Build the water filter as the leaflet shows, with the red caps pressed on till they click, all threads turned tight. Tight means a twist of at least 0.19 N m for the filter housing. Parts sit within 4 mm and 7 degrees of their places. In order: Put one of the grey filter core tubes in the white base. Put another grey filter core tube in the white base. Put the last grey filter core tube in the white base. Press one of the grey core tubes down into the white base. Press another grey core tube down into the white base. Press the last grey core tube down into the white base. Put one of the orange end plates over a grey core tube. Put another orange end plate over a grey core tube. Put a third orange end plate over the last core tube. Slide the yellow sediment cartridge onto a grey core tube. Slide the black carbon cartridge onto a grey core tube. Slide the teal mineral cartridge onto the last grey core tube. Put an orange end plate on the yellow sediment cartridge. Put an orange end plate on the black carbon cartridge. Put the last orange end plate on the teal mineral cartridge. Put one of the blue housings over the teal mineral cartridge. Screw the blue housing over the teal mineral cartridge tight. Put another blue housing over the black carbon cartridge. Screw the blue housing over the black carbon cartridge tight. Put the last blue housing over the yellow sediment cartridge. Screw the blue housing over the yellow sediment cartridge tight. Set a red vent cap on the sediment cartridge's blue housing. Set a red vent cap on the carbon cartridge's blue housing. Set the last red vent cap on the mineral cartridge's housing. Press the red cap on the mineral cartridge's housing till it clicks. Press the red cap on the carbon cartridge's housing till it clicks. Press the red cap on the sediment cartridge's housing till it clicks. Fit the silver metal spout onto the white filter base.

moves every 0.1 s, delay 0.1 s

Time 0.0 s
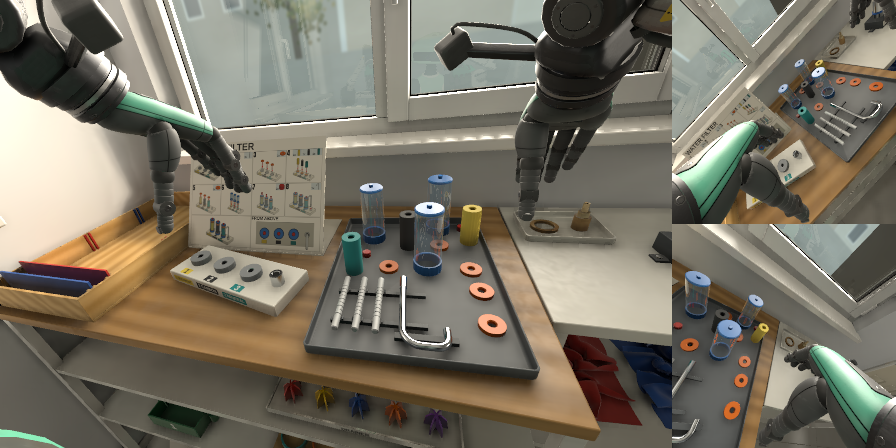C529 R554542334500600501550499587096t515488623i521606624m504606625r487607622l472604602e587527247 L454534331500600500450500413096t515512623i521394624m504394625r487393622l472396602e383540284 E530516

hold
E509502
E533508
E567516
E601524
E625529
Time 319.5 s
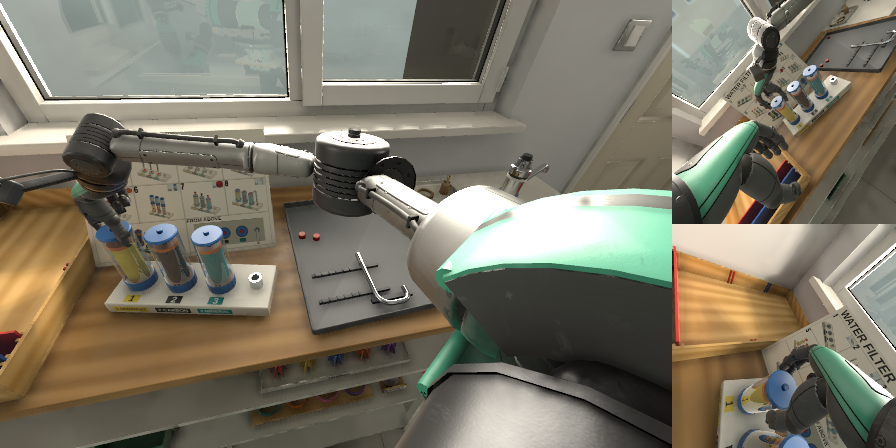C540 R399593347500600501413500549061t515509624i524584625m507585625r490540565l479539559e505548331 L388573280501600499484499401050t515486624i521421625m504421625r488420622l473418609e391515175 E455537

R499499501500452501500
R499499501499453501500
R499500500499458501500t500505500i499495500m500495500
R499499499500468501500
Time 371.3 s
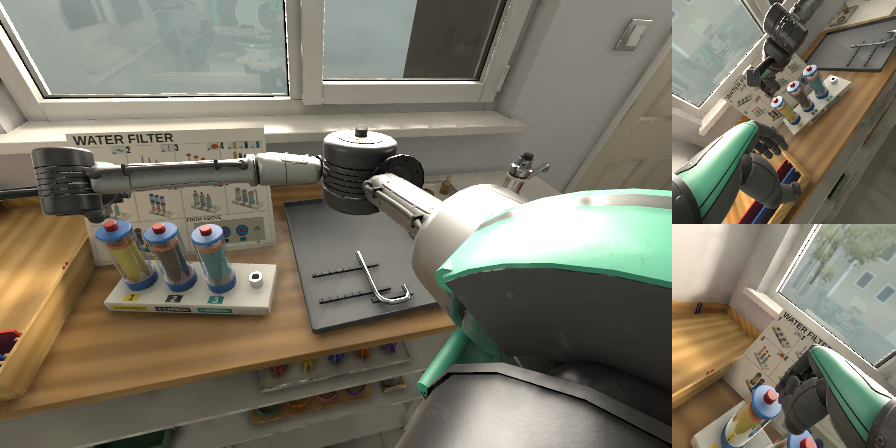C540 R400582347475594525456466583000t521544580i517547624m506543574r490540567l478539560e508549332 L388573280501600499484499401050t515486624i521421625m504421625r488420622l473418609e391515175 E455537

R501512500
R501511500
R501515500i500501500
R500516500
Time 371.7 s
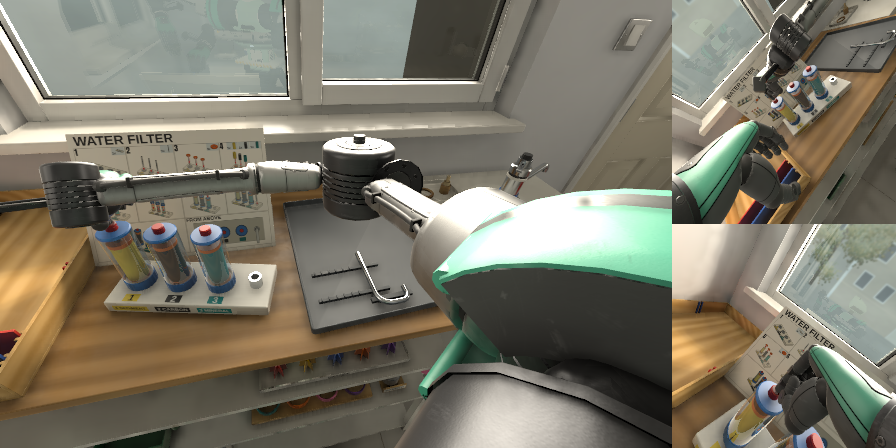C540 R400586348474593526456465583000t521544580i517548625m506543574r490540567l478539560e508551333 L388573280500600499484499401050t515486624i521421625m504421625r488420622l473418609e390515175 E455537

hold
Ri500501500
hold
hold
R500517501
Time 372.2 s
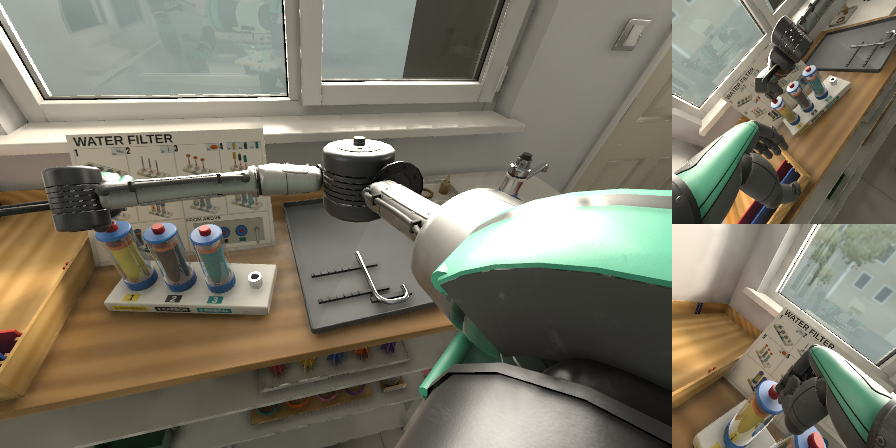C540 R400586348473593527456464582000t521544580i517548625m506543574r490540567l478539560e507551333 L388573280500600499484499401050t515486624i521421625m504421625r488420622l473418609e390515175 E455537

R500518501
R500519501
hold
hold
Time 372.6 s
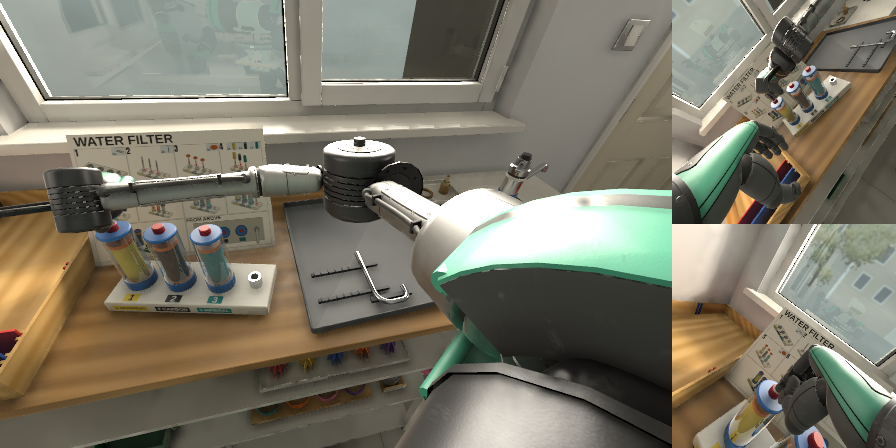C540 R400586348473592527457463582000t521544580i517548625m506543574r490540567l478539560e507551333 L387572281500600499484499401050t515486624i521421625m504421625r488420622l473418609e390515176 E455537

R499509502e499498500
R500500502i500502501e499493501
R503489503499499498500
R509479502499496498500i499502500
R524476501500492498500i500499500
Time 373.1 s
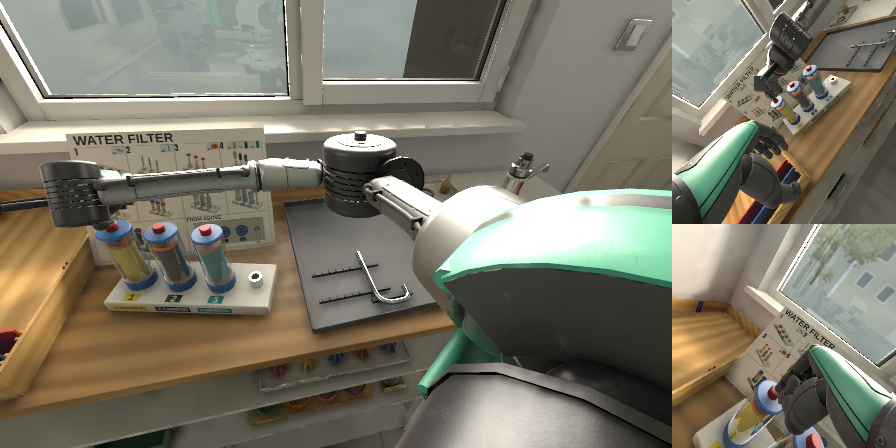C540 R401585347475593526455465582000t521544580i517549625m506543574r490540567l478539560e509549333 L388573280501600499484499401050t515486624i521421625m504421625r488420622l473418609e391515175 E455537

R538480501500489497500
R548485502500487496500
R551487503499485496500
R552489503499485496500e565489506
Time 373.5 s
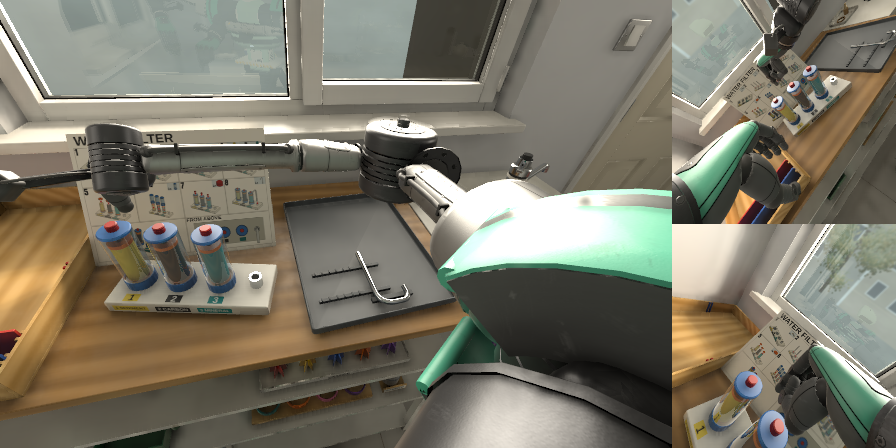C540 R414576348475594523443467575000t521544580i517548624m506543574r490540567l478539560e524546338 L388573280501600499484499401050t515486624i521421625m504421625r488420622l473418609e391515175 E455537

R552490502499485496500e563488500
R550491501499486496500e561489495
R545494501499487497500
R533502502500490497500
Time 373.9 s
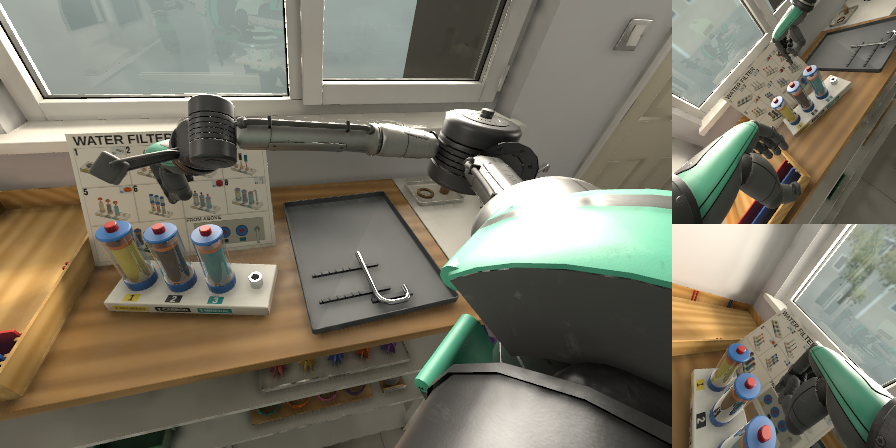C540 R435573349476596517427471562000t521544580i517548625m506543574r490540567l478539560e549542338 L388573280501600499484499401050t515486624i521421625m504421625r488420622l473418609e391515175 E455537

R519508502500493498500
R508508501
hold
hold
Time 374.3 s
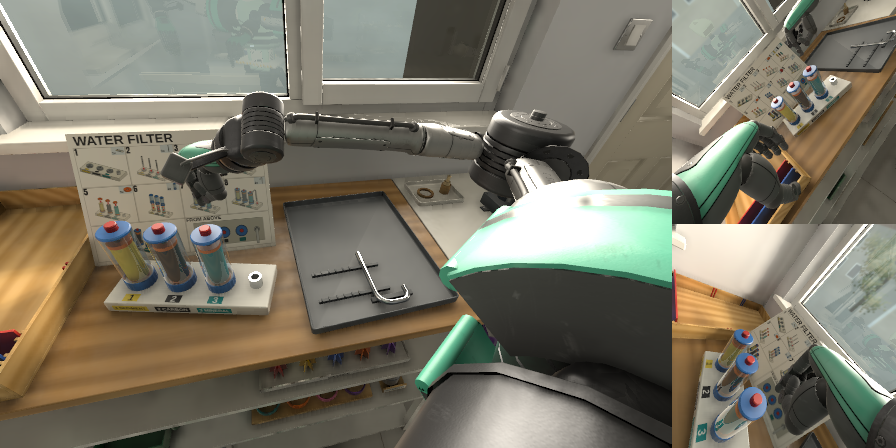C540 R444574349477596515420472554000t521544580i517548625m506543574r490540567l478539560e560541335 L388573280501600499484499401050t515486624i521421625m504421625r488420622l473418609e391515175 E455537

hold
hold
Re499506500
Re498516499
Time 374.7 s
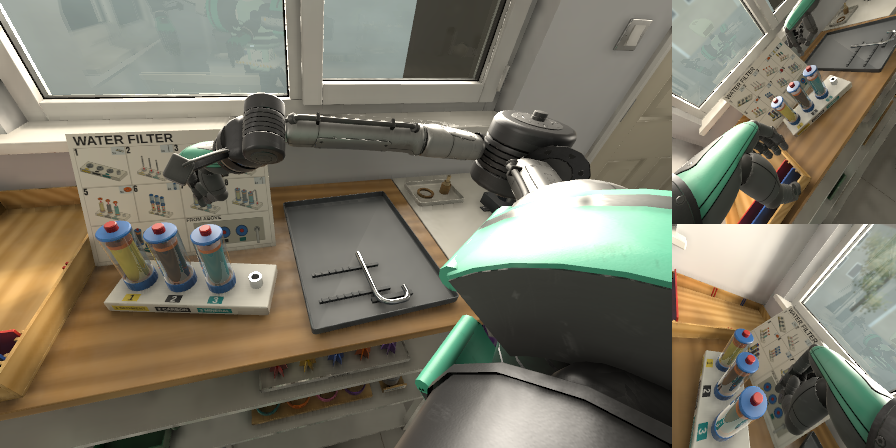C540 R444574349477596515420472554000t521544580i517548625m506543574r490540567l478539560e561541336 L388573280501600499484499401050t515486624i521421625m504421625r488420622l473418609e391515175 E455537

Re497520499
R500499500e496521498
Re495523498
Re495523497
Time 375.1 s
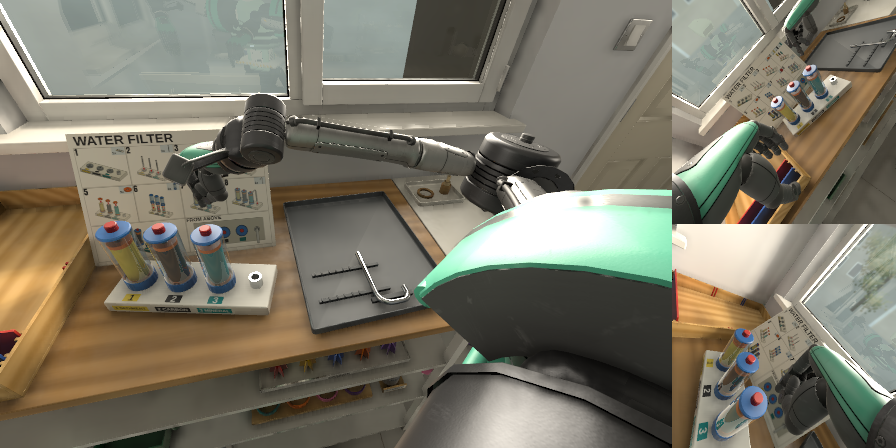C540 R444574349477596515420473554000t521544580i517548625m506543574r490540567l478539560e560548335 L388573280501600499484499401050t515486624i521421625m504421625r488420622l473418609e391515175 E455537

R499501499e493526496
Re492528495
Re490531493
Re488533491
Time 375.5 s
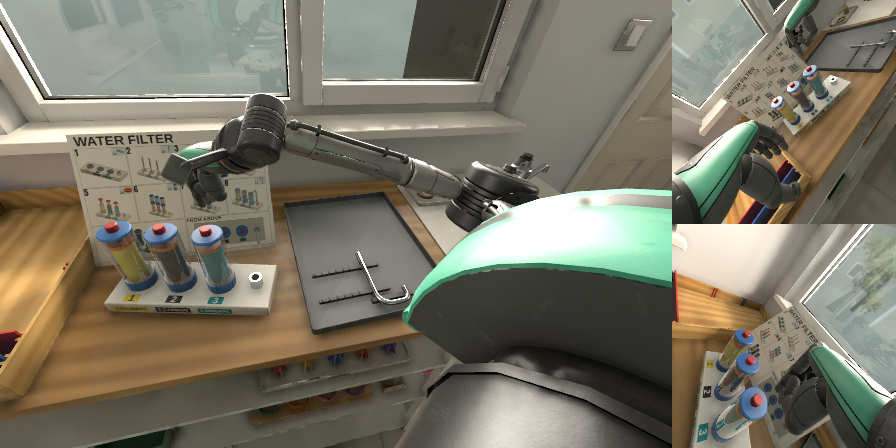C540 R444574349477596515421473554000t521544580i517548625m506543574r490540567l478539560e557558334 L388573280501600499484499401050t515486624i521421625m504421625r488420622l473418609e391515175 E455537

Re486534489
Re483536486
R499499499500499500500e479537483
R500499499e481529485
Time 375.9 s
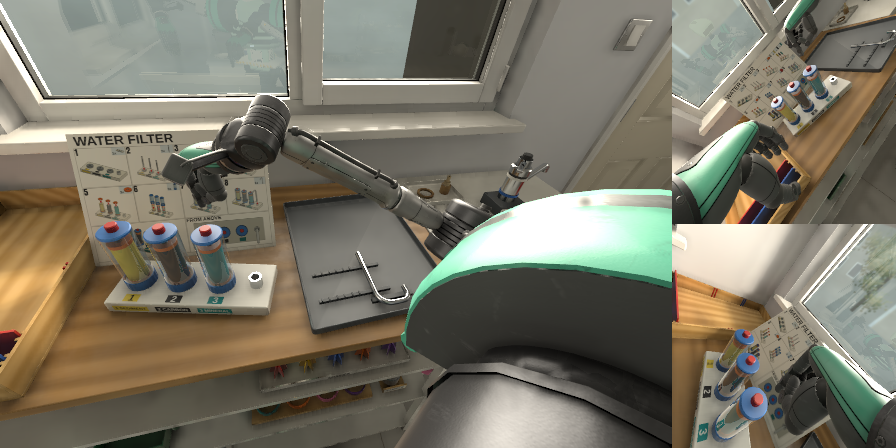C540 R444575350477596514421473554000t521544580i517548625m506543574r490540567l478539560e552573329 L388573280501600499484499401050t515486624i521421625m504421625r488420622l473418609e391515175 E455537

R500500500e489515492
hold
hold
hold
hold
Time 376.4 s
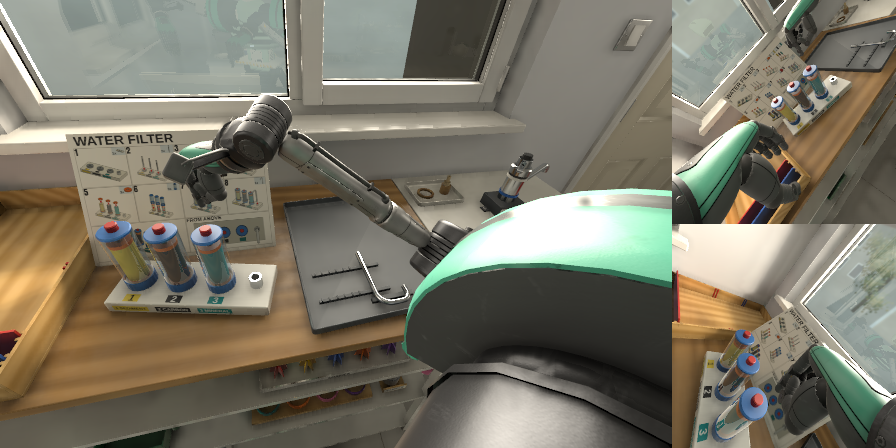C540 R444574350477596514420473554000t521544580i517548625m506543574r490540567l478539560e547580325 L388573280501600499484499401050t515486624i521421625m504421625r488420622l473418609e391515175 E455537

Rt500500504i499505501
Rt499496522i498521504
Rt496476540i497541503
Rt495452537i499548498l501500500
Rt495449520i500536495
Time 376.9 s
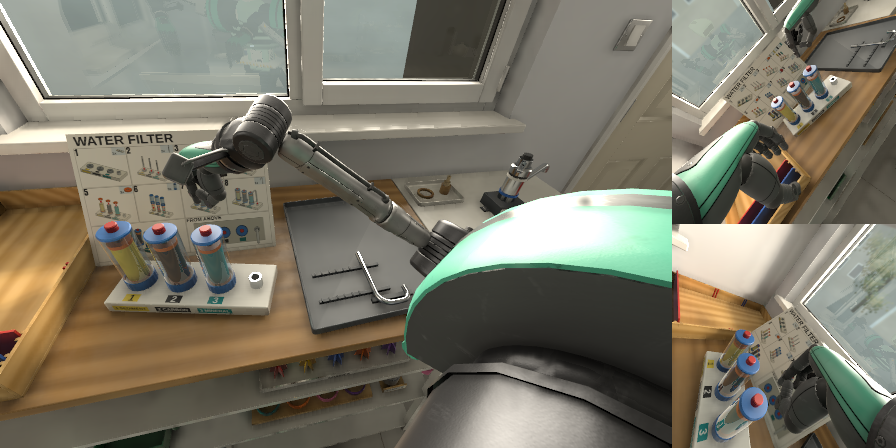C540 R444574350477596514420473554002t520539603i515569629m506543574r490540567l478539560e547580325 L388573280501600499484499401050t515486624i521421625m504421625r488420622l473418609e391515175 E455537

Rt498468504
Rt499486498i500507498
Rt500495499
hold
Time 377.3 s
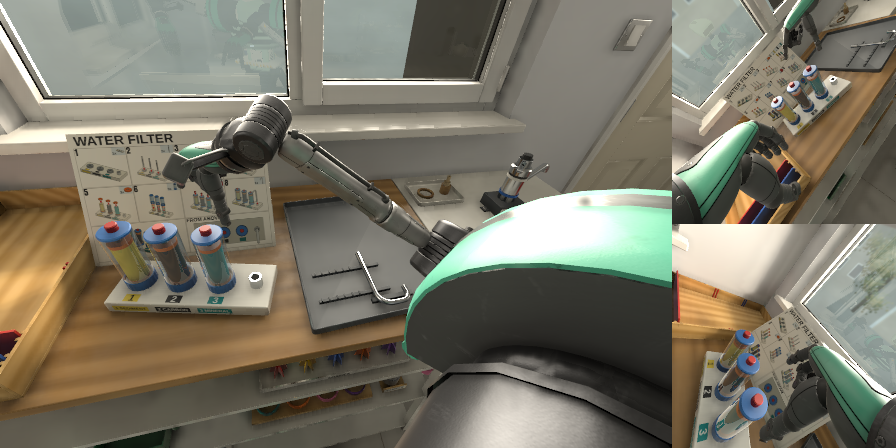C540 R444574350477596514420473554070t515490623i515605624m506543574r490540567l478539560e547580325 L388573280501600499484499401050t515486624i521421625m504421625r488420622l473418609e391515175 E455537

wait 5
R503495501500499499500t500508502i500491502
R508492504500498499500t500513502i500485502
R519497510500495498500t500515500i500484497
R530508515500491497500t500511496i500488492
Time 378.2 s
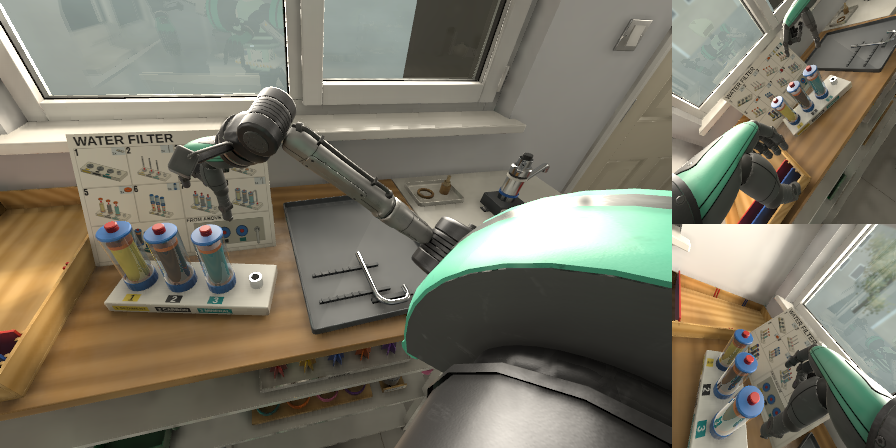C540 R446573351478596514419474552056t515497625i515594626m506543574r490540567l478539560e548579326 L388573280501600499484499401050t515486624i521421625m504421625r488420622l473418609e391515175 E455537

R539517519500489497500t500509492i501489485
R543522521499488496500t500511484i501489486
R543525520499487496500t500509486i501490491e541492485
R543527519499487496500t501511490i501490497e534495484
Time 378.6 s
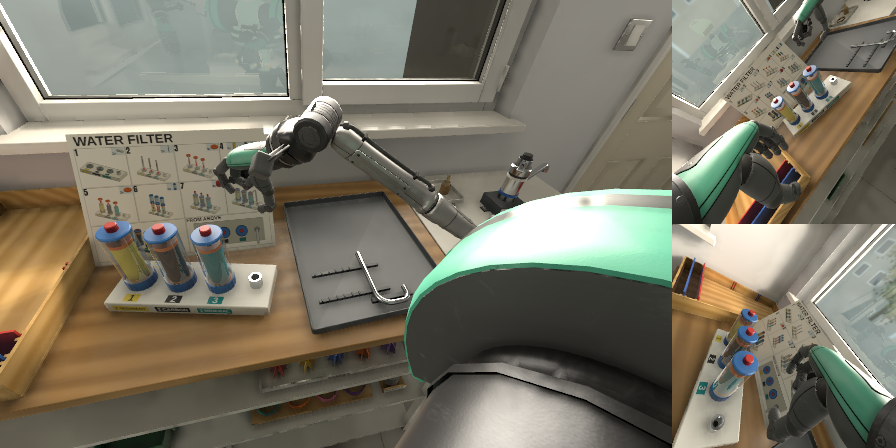C540 R462580358481598510410478539033t516513613i516577609m506543574r490540567l478539560e564576323 L388573280501600499484499401050t515486624i521421625m504421625r488420622l473418609e391515175 E455537

R543528515500487496500t501511496i501494499e529499482
R544529512500487495500t501510499i500495500e524502482
R544528508500487495500t500502500i500499500
R545529503499487495500t500501499i501494498m500500498r500501498l501500498
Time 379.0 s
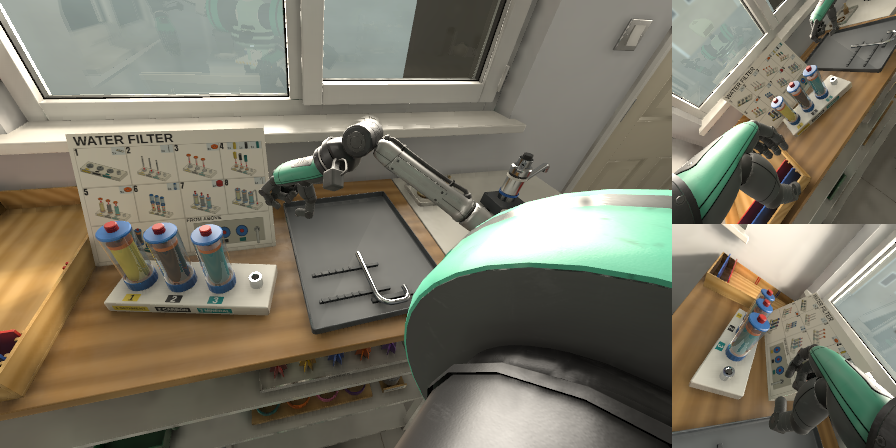C540 R480592364485599507404484522017t517525607i517569608m506543574r490540567l478539560e577575315 L388573280501600499484499401050t515486624i521421625m504421625r488420622l473418609e391515175 E455537

R545529498499487495500t500498500i500497500m500501500r500501500l501500500
R545529494500487495500t500503500m500500501
R544529490500487495500t500502500i500498500m500500501
R543529486499487495500t501509497i501492496m500500498r500500498l500500498
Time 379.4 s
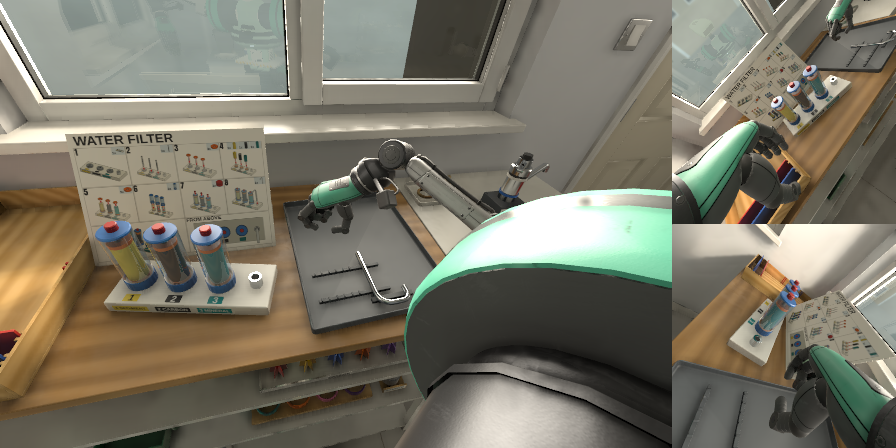C540 R499604363490599505401490504015t517525607i517566608m506543574r490541566l479539560e583578306 L388573280501600499484499401050t515486624i521421625m504421625r488420622l473418609e391515175 E455537

R542529484499487495500t501501500i500500499m500500501r500499500l500500499
R541530484499487495500t500500501i499503501m500500501l500500501
R539532485499487495500r500500501l500500501
R534532486499488495500
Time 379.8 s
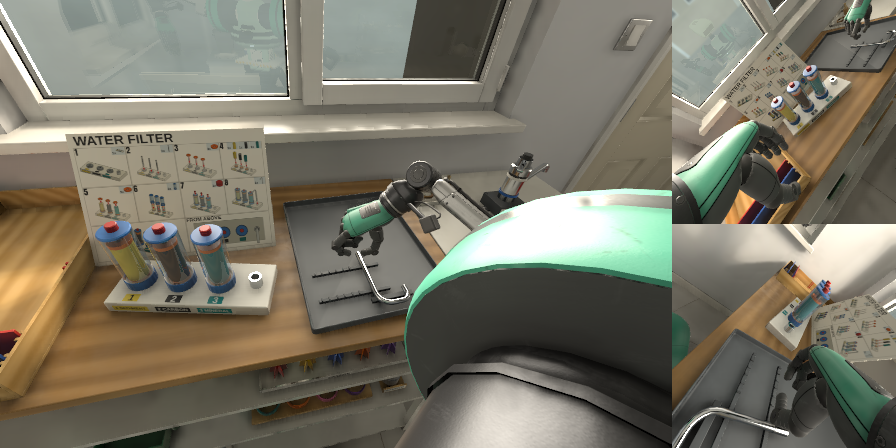C540 R517616357495600502401495486011t517528606i518565607m506543574r490540566l479539560e588581296 L388573280501600499484499401050t515486624i521421625m504421625r488420622l473418609e391515175 E455537

R524528491500491496500
R513523495500494497500
R504513498
R500504500
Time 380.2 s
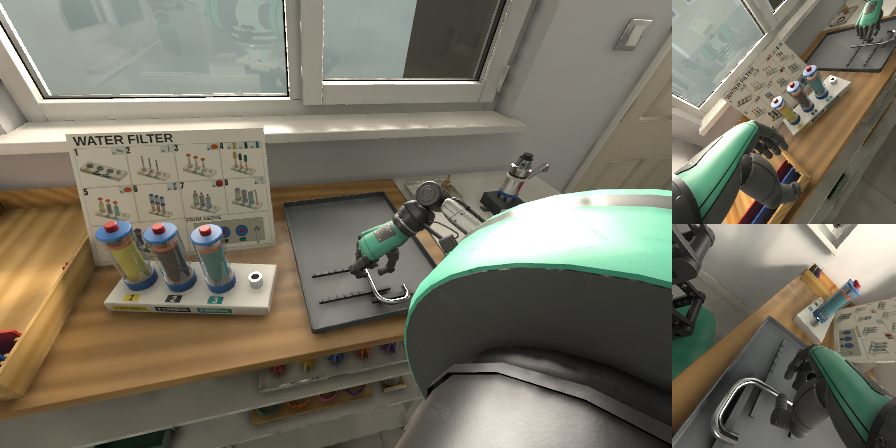C540 R525627354499600502403500475012t517528607i517566607m506543574r490540566l478539560e590582291 L388573280501600499484499401050t515486624i521421625m504421625r488420622l473418609e391515175 E455537

hold
R500500500
R500501500
R500509500499499500500
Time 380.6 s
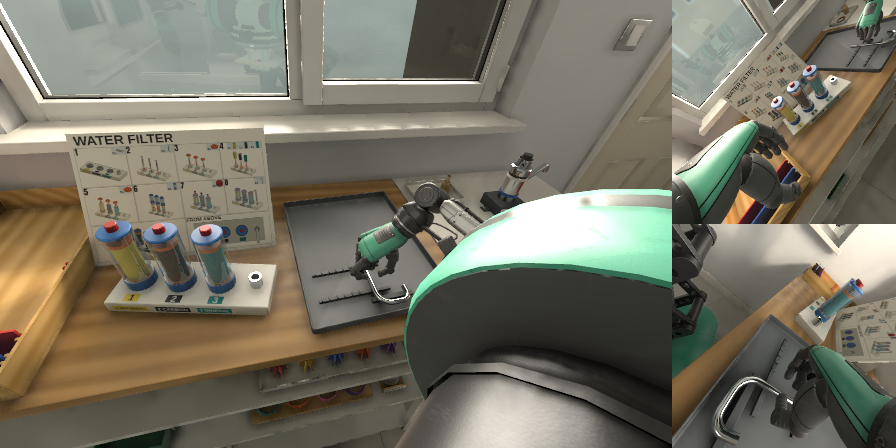C540 R525627354500600502403500475012t517528607i517566607m506543574r490540566l478539560e590582291 L388573280501600499484499401050t515486624i521421625m504421625r488420622l473418609e391515175 E455537

R500516501
R500517501
R500514501
R500507500
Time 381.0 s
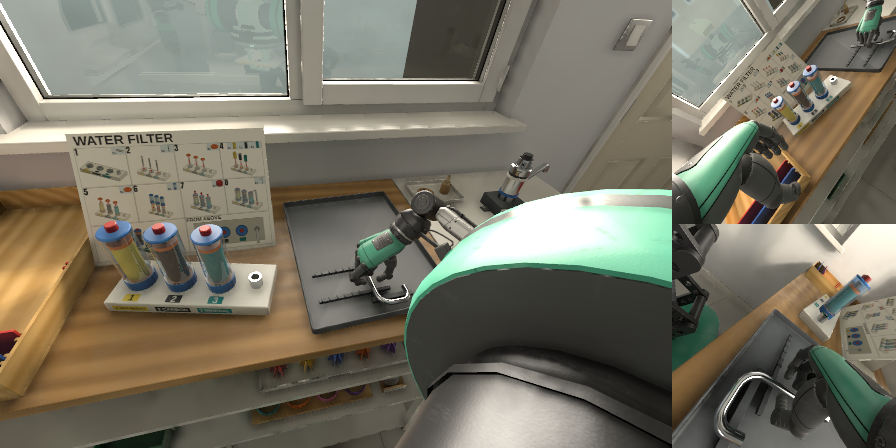C540 R525633354500600501403500474012t517528607i517566607m506543574r490540566l478539560e589583292 L388573280501600499484499401050t515486624i521421625m504421625r488420622l473418609e391515175 E455537

hold
hold
hold
Rt501505499i501495500
hold
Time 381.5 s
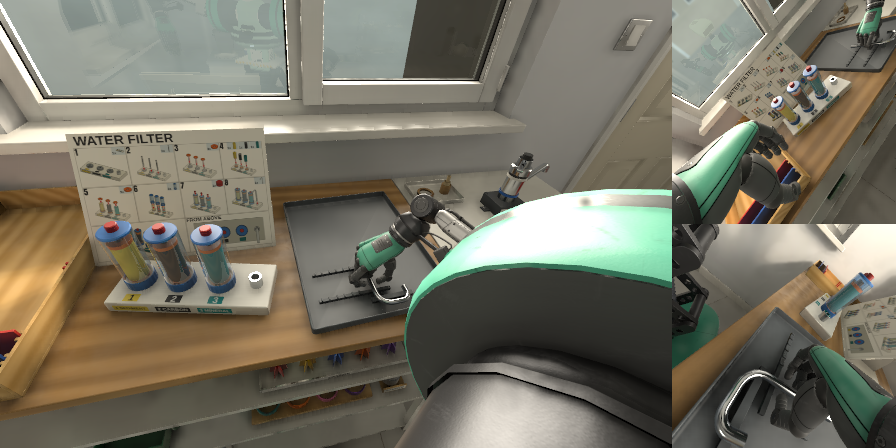C540 R525634354500600501403500474012t517528607i517566608m506543574r490540566l478539560e589583292 L388573280501600499484499401050t515486624i521421625m504421625r488420622l473418609e391515175 E455537

Rt500504500
Rt500502500i500495500
Ri500495500
Rt500502500i500495500
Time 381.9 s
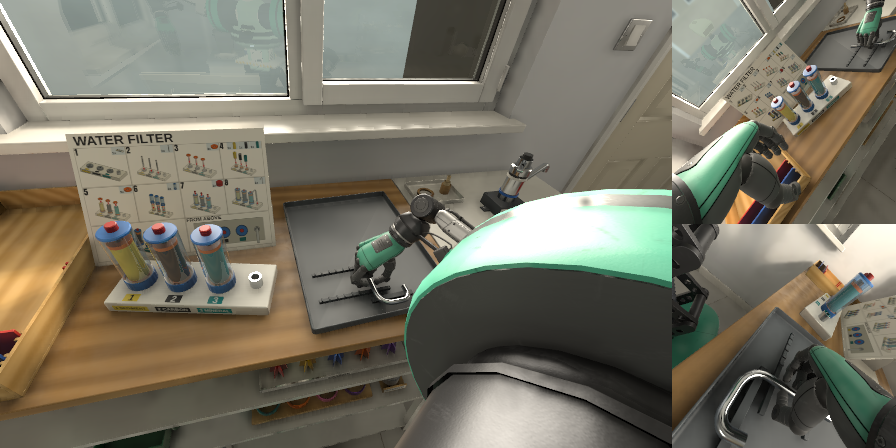C540 R525634354500600501403500474004t517533606i518560608m506543574r490540566l478539560e589583291 L388573280501600499484499401050t515486624i521421625m504421625r488420622l473418609e391515175 E455537

Rt500503500i501495500
Rt500501500i500499500
Rt500501499i500498499m500500499r500500499
Rt501504497i501496497m500500497r500500497l501500497
Rt501506497i501494496
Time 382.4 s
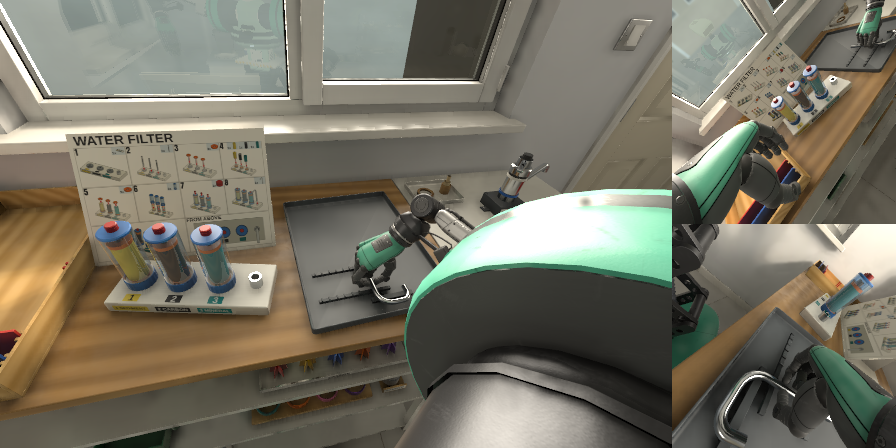C540 R525634354500600501403500474001t517534606i518557608m506543574r490540566l479539559e589583292 L388573280501600499484499401050t515486624i521421625m504421625r488420622l473418609e391515175 E455537

Rm500500497r500500497
Rt500507497i501493496m500500497r500500497l501500497
Rm500500497
Rm500500497r500500497
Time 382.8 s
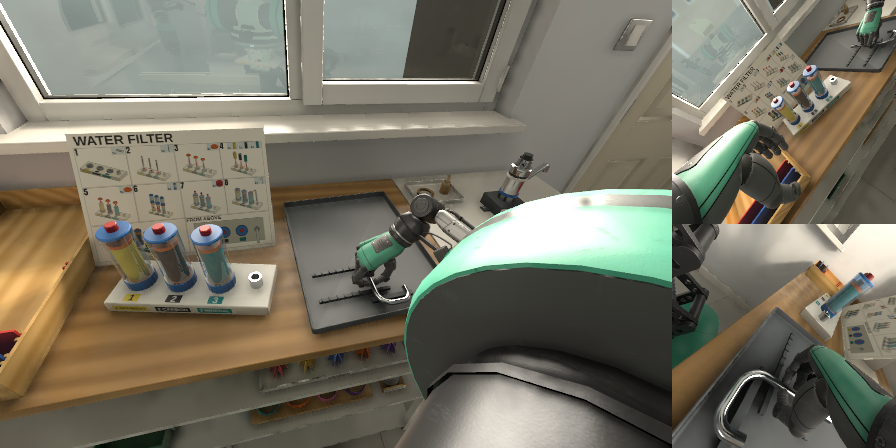C540 R525634354500600501403500474001t518534606i519556608m506543569r490540562l479539555e589583291 L388573280501600499484499401050t515486624i521421625m504421625r488420622l473418609e391515175 E455537

Rm500500497r500500497l500500498
hold
R500496500t501511495i502489494m500500497r500501498l500501498
R500489500t502516492i503485491m500501498
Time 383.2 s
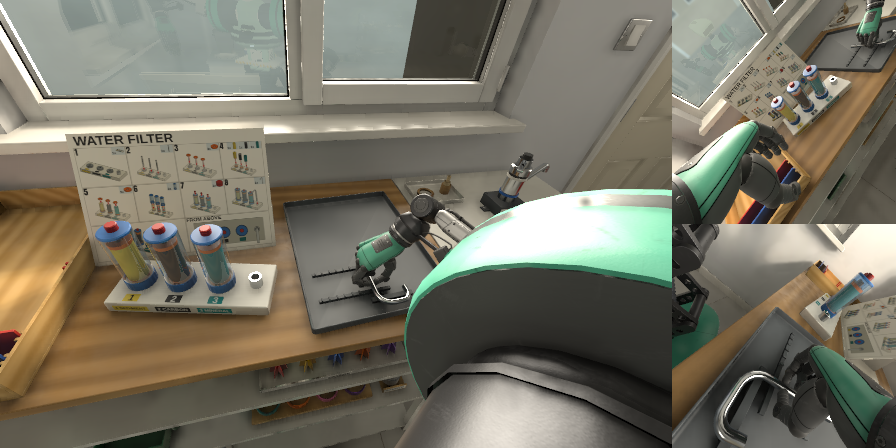C540 R525634354500600501403500474001t518534606i519556608m506543566r490540559l479539553e589583291 L388573280501600499484499401050t515486624i521421625m504421625r488420622l473418609e391515175 E455537

R499483500498501502500t502516491m500501498r500501499
R496481500494505504500t502517491i504484490m500501498r500501499l500501499
R492481500491508506500t502517490
R487480500489511508500r499501499
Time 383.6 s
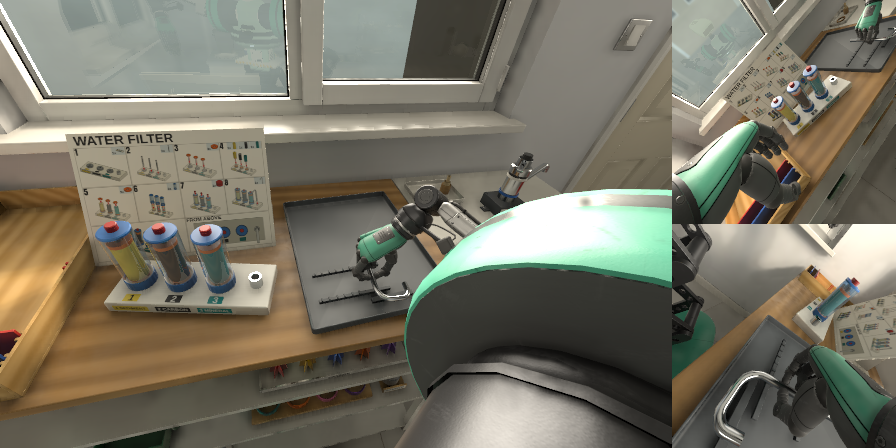C540 R524628354496600496403495478000t518535606i518556608m506545563r490541557l479541552e589583292 L388573280501600499484499401050t515486624i521421625m504421625r488420622l473418609e391515175 E455537

R484480500488512509500
R482481500487512509500
R481483500487512509500r500501499l500501499
R480483500488512509500e495505499
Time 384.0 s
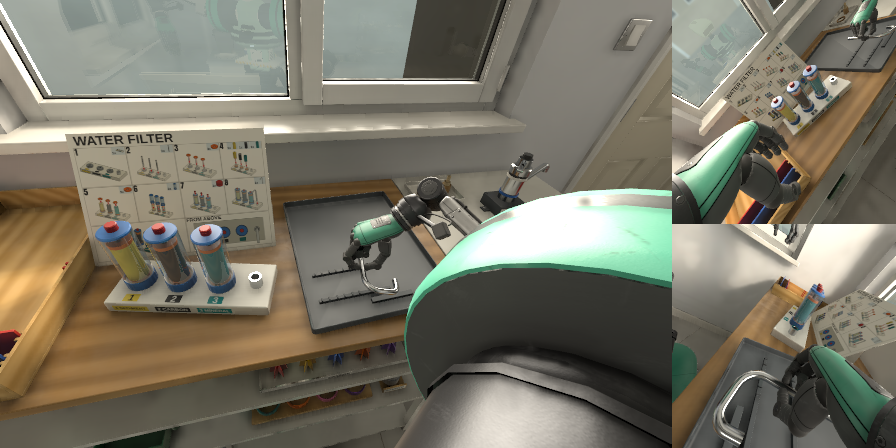C540 R517620353482596481402481496000t518535606i518556608m506545563r490542557l478541551e587585293 L388573280501600499484499401050t515486624i521421625m504421625r488420622l473418609e391515175 E455537

R480484499488512509500
R480484499487513510500
R480485499487513510500
R480485499488512509500
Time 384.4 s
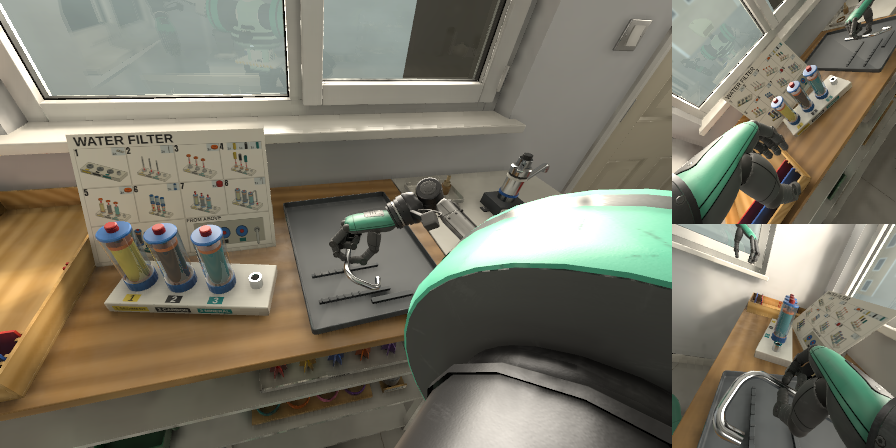C540 R508613353465588469407469518000t518535606i518556608m506545563r490542556l478542551e584588292 L388573280501600499484499401050t515486624i521421625m504421625r488420622l473418609e391515175 E455537

R479485499488512509500
R479485498487512509500
R480485498487512509500
R480485498488512509500
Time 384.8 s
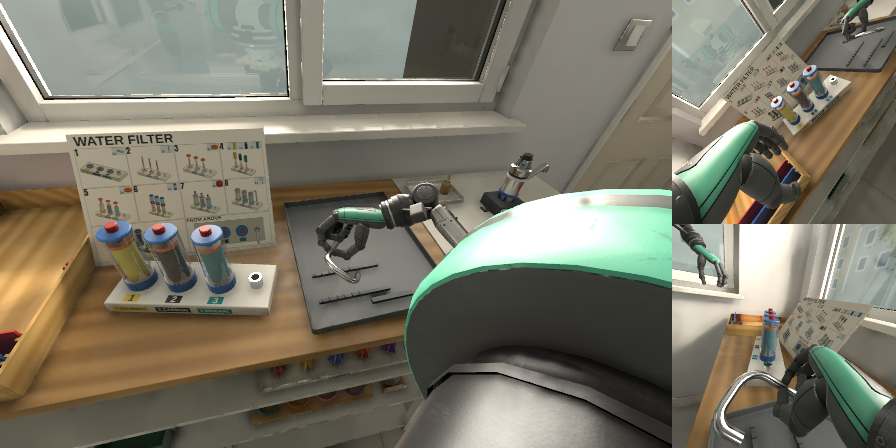C540 R499606352448576461416463540000t518535606i518556608m506545563r490542556l478542551e581592289 L388573280501600499484499401050t515486624i521421625m504421625r488420622l473418609e391515175 E455537

R479485498488513510500
R479486498488513510500
R480486498487512509500
R480485497487512509500
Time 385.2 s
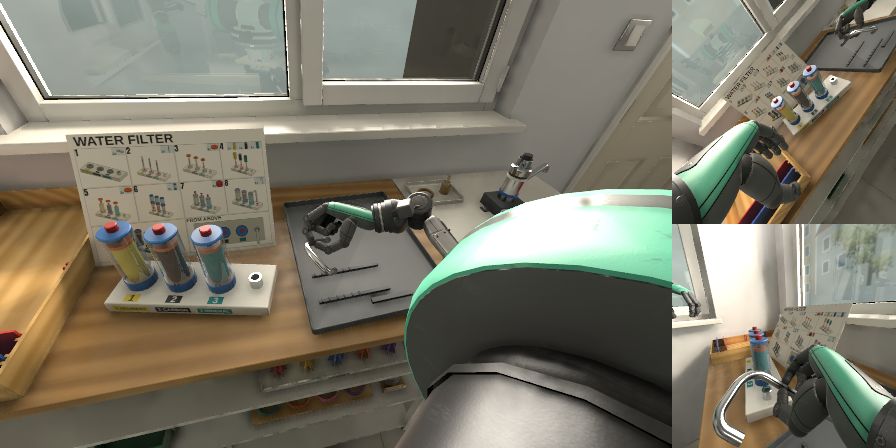C540 R490600351432561460430461560000t518535606i518556608m506545563r490542556l478542551e577596285 L388573280501600499484499401050t515486624i521421625m504421625r488420622l473418609e391515175 E455537

R479485497487513509500
R479486497488513509500
R479486497488512509500
R479486497488512510500
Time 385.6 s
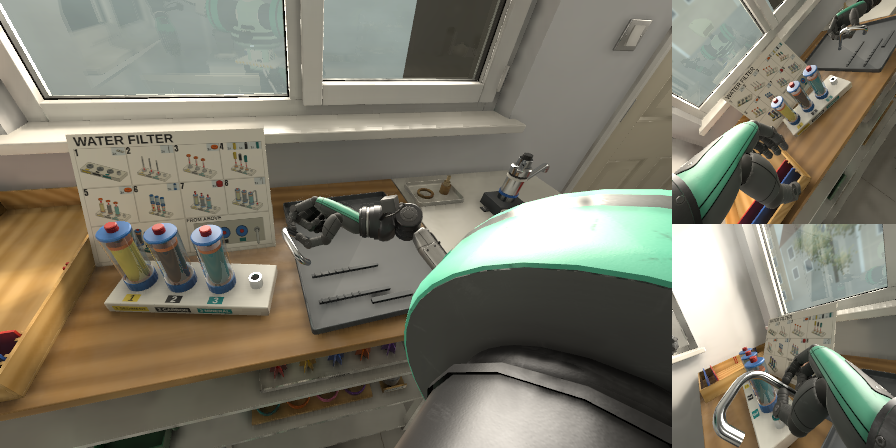C540 R481593350418544464447466578000t518535606i518556608m506545563r490542556l478542551e574600279 L388573280501600499484499401050t515486624i521421625m504421625r488420622l473418609e391515175 E455537

R478486497487512510500
R478487497487513509500
R477489496487513509500
R476491496488512509500
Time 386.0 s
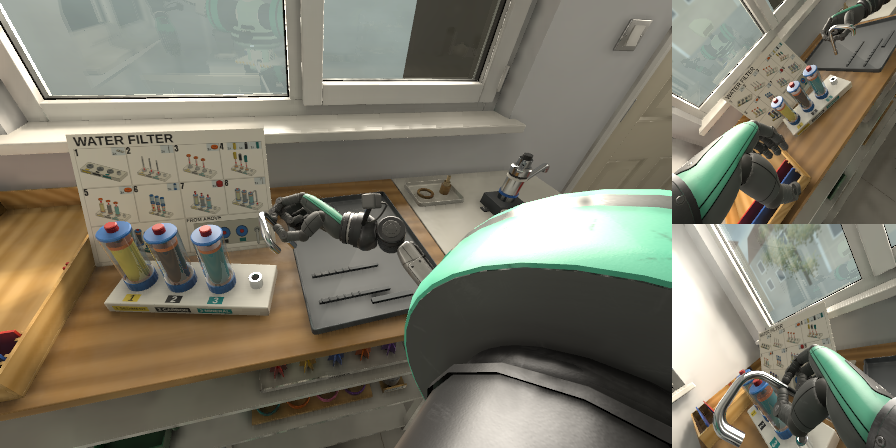C540 R471587349408527472466475591000t518535606i518556608m506545563r490542556l478542551e571603274 L388573280501600499484499401050t515486624i521421625m504421625r488420622l473418609e391515175 E455537

R476495496488512509500
R477503496487513509500e479510481
R481512496487512509500e482508478
R487519497488511509500e487504479
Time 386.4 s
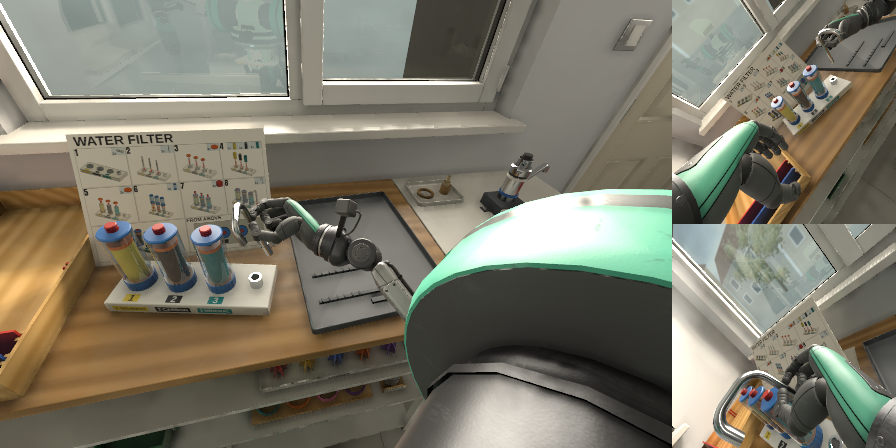C540 R461586348401510486485489598000t518535606i518556608m506545563r490542556l478542551e564606268 L388573280501600499484499401050t515486624i521421625m504421625r488420622l473418609e391515175 E455537

R494521498491510507500e495501484
R498520498494507504500e505498493
R500515498496503502500e508497500
Rt502516491i504484488r500501500
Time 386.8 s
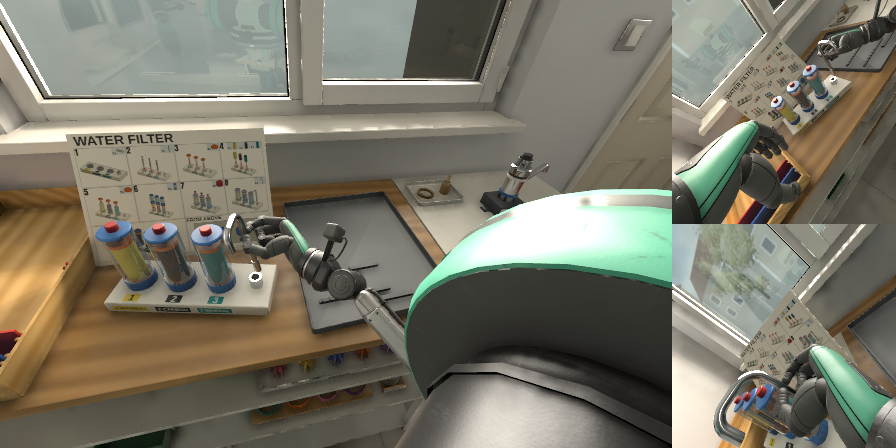C540 R459594348400500497497499600000t518535606i518556608m506545563r490542556l478542551e562607262 L388573280501600499484499401050t515486624i521421625m504421625r488420622l473418609e391515175 E455537

R500502500
hold
hold
R500500500501501502500
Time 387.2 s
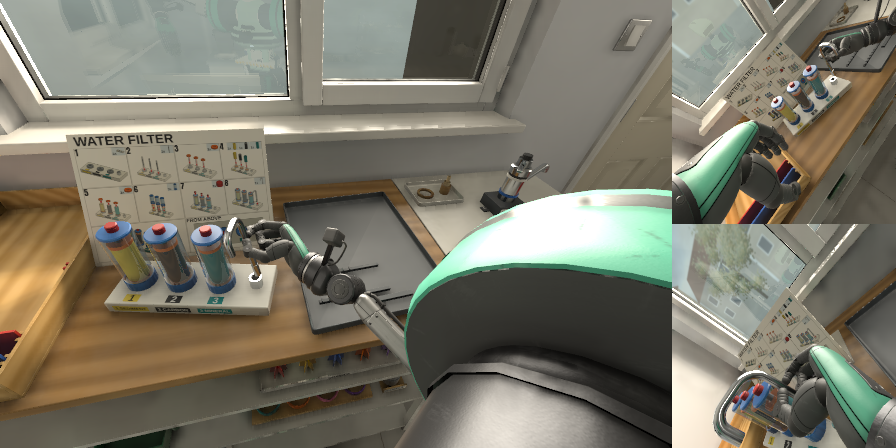C540 R458595348400500497497501600000t518535606i518556608m506545563r490543556l478542551e563606262 L388573280501600499484499401050t515486624i521421625m504421625r488420622l473418609e391515175 E455537

R501501501501501504500
R501503501501501505500
R501504501501501505500
R501504501501502505500
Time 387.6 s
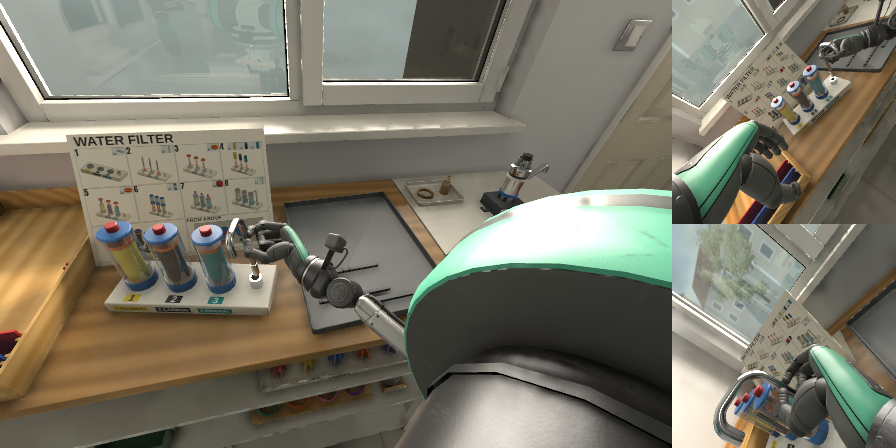C540 R459595348400494498498499600000t518535606i519556608m506545563r490543556l478542551e568605267 L388573280501600499484499401050t515486624i521421625m504421625r488420622l473418609e391515175 E455537

R501504501501502505500
R501502501e515486526
Re507492514
hold
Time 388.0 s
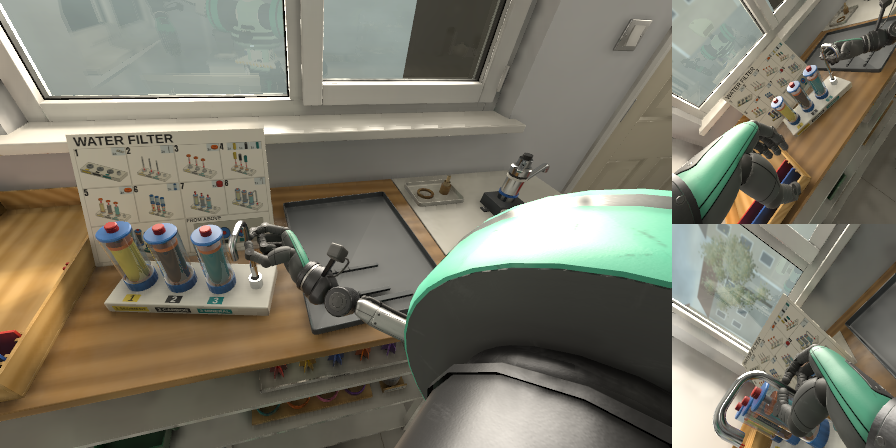C540 R459597349401489500501497600000t518535606i519556608m506545563r490543556l478542551e577598279 L388573280501600499484499401050t515486624i521421625m504421625r488420622l473418609e391515175 E455537

hold
hold
R500502500
R500504500
R500506499
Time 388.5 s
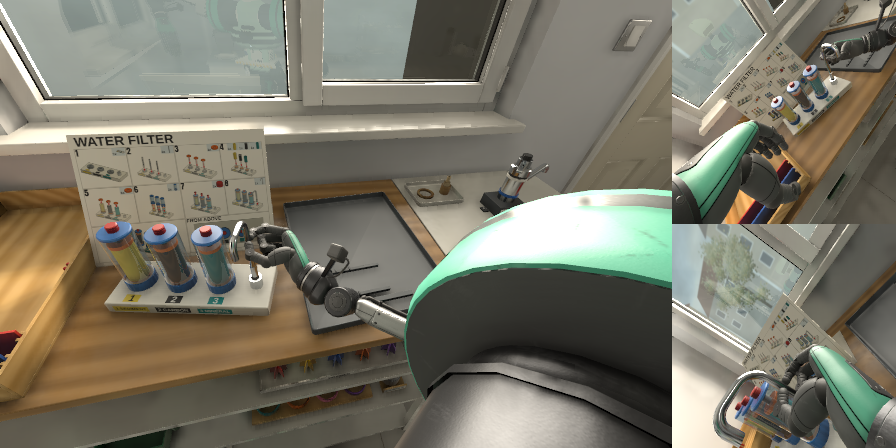C540 R459597349401489500500498600000t518535606i519556608m506545563r490543556l478542551e577598281 L388573280501600499484499401050t515486624i521421625m504421625r488420622l473418609e391515175 E455537

R500506499
R500506499
R500505500
R500508500499499500500
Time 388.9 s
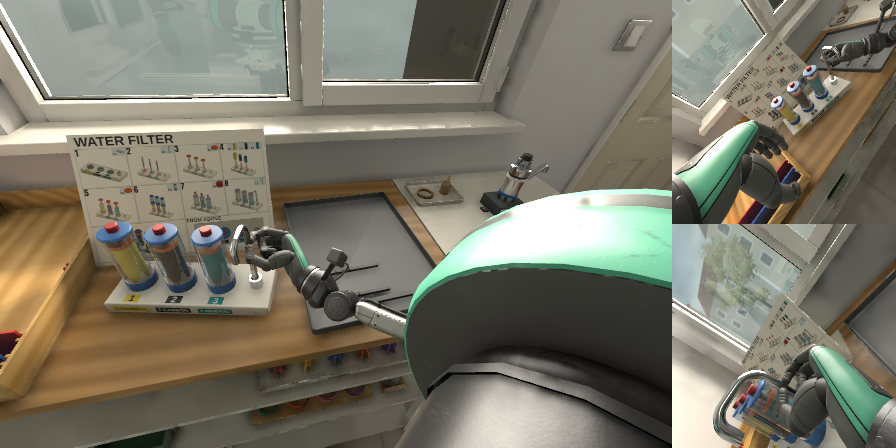C540 R459599349401488500501497600000t518535606i519556608m506545563r490543556l478542551e578597283 L388573280501600499484499401050t515486624i521421625m504421625r488420622l473418609e391515175 E455537

R500509500
R501510500
R500500501500500500500
R499499500
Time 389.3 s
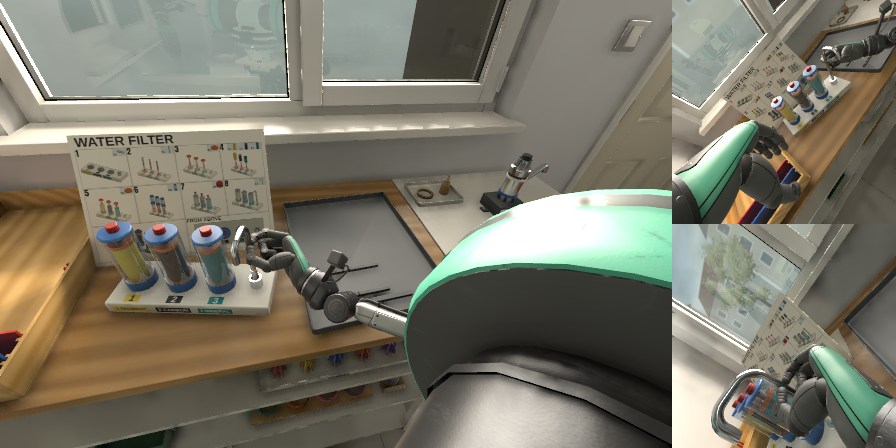C540 R459600349401488500500497600000t520536606i519556608m506545563r490543556l478542551e578595285 L388573280501600499484499401050t515486624i521421625m504421625r488420622l473418609e390515175 E455537

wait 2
Rt500515491i504483488
hold
Rt500516491i504482487
R500503499t501522486i505478482
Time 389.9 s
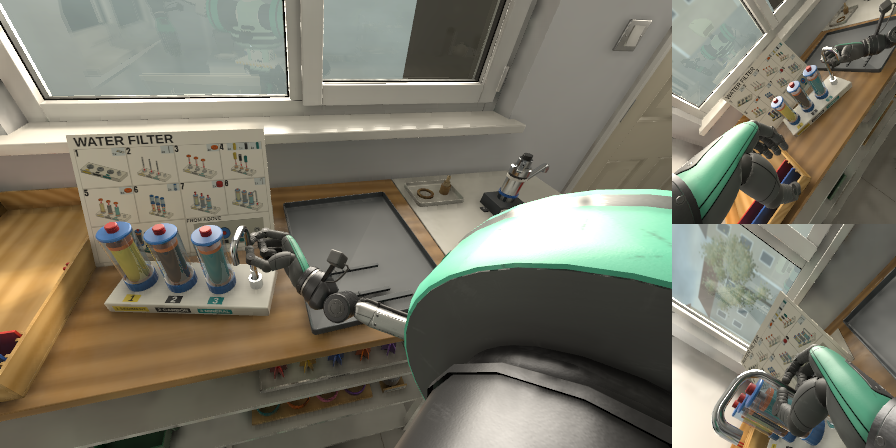C540 R459600349401488499500497600000t519536606i519556608m506545563r490543556l478542551e578596285 L388573280501600499484499401050t515486624i521421625m504421625r488420622l473418609e391515175 E455537

R500508499t501522485
R501513499i505477481
R501518499
R501521500499499498500
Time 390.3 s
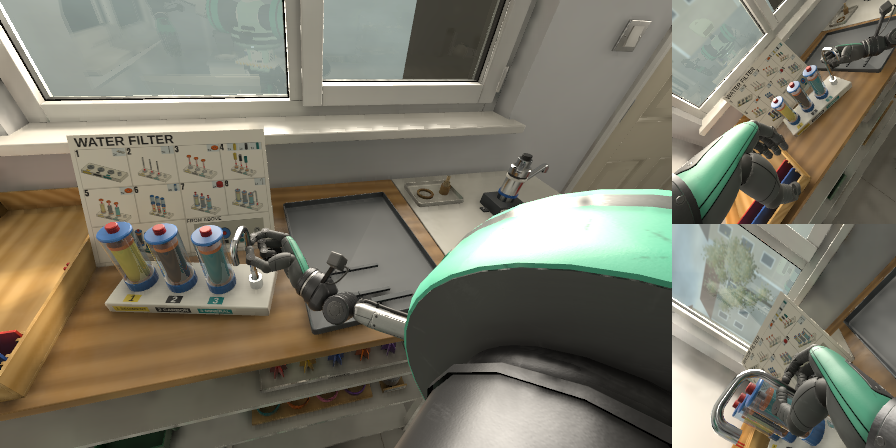C540 R458601349401487500500496600000t520536606i519556608m506545563r490543556l478542551e578595287 L388573281501600499484499401050t515486624i521421625m504421625r488420622l473418609e390515176 E455537

R500523500499499498500t501523484i505478483
R501519500
hold
hold
